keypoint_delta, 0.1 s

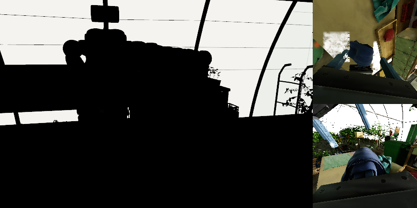R -210 292 1177, 93 0 -36, -35 -26 -90, 4. L -165 224 1209, -18 87 -46, -32 -49 -81, 95. Base. Camera 1282, 0 23 97, 100 -1 0

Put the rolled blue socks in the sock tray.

R500500500498499496501501504 L497499490499499499499501498 B500500500
